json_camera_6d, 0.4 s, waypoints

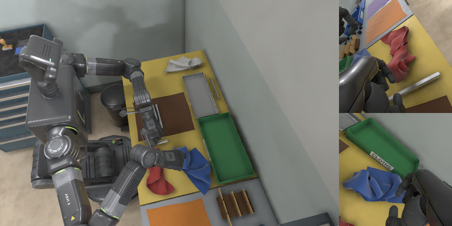R 18 210 933, 5 51 86, 97 -23 8, 9, tips 17 30 107, 18 64 108, 7 43 74, -10 40 66, -21 39 59. L -83 127 1078, 7 51 86, -35 -79 50, 11, tips 17 -28 107, 18 -65 108, 6 -43 74, -10 -40 66, -21 -39 60. Base. Camera 1037, -6 -51 -86
{"right": {"position": [0.018, 0.210, 0.933], "rotation": [-0.233, -0.827, 0.511, 0.971, -0.226, 0.076], "gripper": 0.009, "thumb": [0.017, 0.030, 0.107], "index": [0.018, 0.064, 0.108], "middle": [0.007, 0.043, 0.074], "ring": [-0.010, 0.040, 0.066], "little": [-0.021, 0.039, 0.059]}, "left": {"position": [-0.083, 0.127, 1.078], "rotation": [-0.934, 0.335, -0.128, -0.352, -0.792, 0.498], "gripper": 0.011, "thumb": [0.017, -0.028, 0.107], "index": [0.018, -0.065, 0.108], "middle": [0.006, -0.043, 0.074], "ring": [-0.010, -0.040, 0.066], "little": [-0.021, -0.039, 0.060]}, "base": [0.000, 0.000, 0.000]}

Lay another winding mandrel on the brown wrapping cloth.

{"right": {"position": [0.018, 0.210, 0.933], "rotation": [-0.233, -0.827, 0.512, 0.971, -0.227, 0.076], "gripper": 0.009, "thumb": [0.017, 0.030, 0.107], "index": [0.018, 0.064, 0.108], "middle": [0.007, 0.043, 0.073], "ring": [-0.010, 0.040, 0.065], "little": [-0.021, 0.039, 0.059]}, "left": {"position": [-0.081, 0.162, 1.124], "rotation": [-0.958, 0.270, -0.097, -0.281, -0.813, 0.510], "gripper": 0.011, "thumb": [0.017, -0.028, 0.106], "index": [0.018, -0.065, 0.108], "middle": [0.006, -0.043, 0.074], "ring": [-0.010, -0.040, 0.066], "little": [-0.021, -0.039, 0.060]}, "base": [0.000, 0.000, 0.000]}
